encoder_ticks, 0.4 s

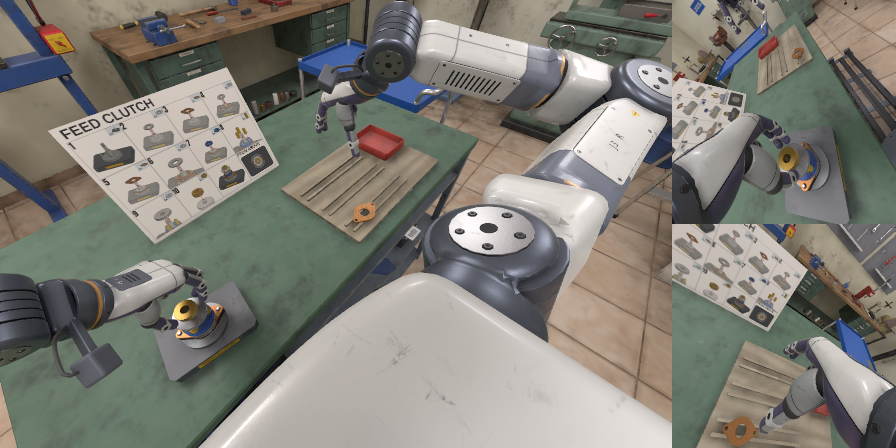R joints 68 101 -54 129 78 -71 43, 416 -429 232, 0 0 -100, 98 -19 0, 96, tips 15 -12 123, 23 106 124, 6 106 125, -10 40 66, -21 39 60. L joints 130 17 -141 125 79 -7 35, 399 -9 117, 1 1 -100, -25 97 0, 42, tips 15 -18 125, 23 -75 126, 6 -75 126, -10 -40 66, -22 -39 59. Torso joints 703. Base. Camera 99 -59 549, 41 -47 -78, -75 -66 0
2826,3199,1434,3512,2935,1241,2537,96,15,-12,123,23,106,124,6,106,125,-10,40,66,-21,39,60,3527,2241,449,3466,2948,1971,2446,42,15,-18,125,23,-75,126,6,-75,126,-10,-40,66,-22,-39,59,703,0,0,2048

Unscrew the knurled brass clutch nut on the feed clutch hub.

2826,3204,1431,3511,2937,1248,2533,96,15,-12,123,23,106,124,5,106,125,-10,40,66,-21,39,60,3406,2344,583,3427,3259,1818,1982,42,15,-19,125,24,-76,126,6,-76,126,-10,-40,66,-21,-40,60,704,0,0,2048
